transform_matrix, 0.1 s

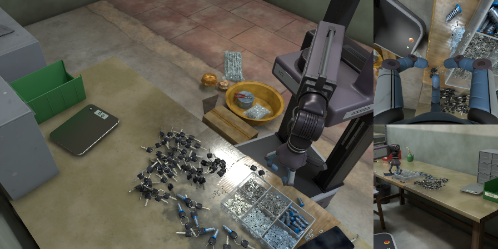R 373 294 63, -2 -5 -100, 100 9 -2, 35, tips 0 -26 132, 22 13 132, -22 13 132. Camera 921 686 905, -30 -62 -73, -92 40 4
matrix: -0.096 0.995 -0.017 0.373 0.994 0.095 -0.052 0.294 -0.050 -0.022 -0.998 0.063; gripper: 0.035; thumb: 0.000 -0.026 0.132; index: 0.022 0.013 0.132; middle: -0.022 0.013 0.132

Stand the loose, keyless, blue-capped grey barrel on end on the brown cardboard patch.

matrix: -0.283 0.959 0.018 0.361 0.959 0.283 -0.030 0.320 -0.033 0.008 -0.999 0.063; thumb: 0.000 -0.025 0.132
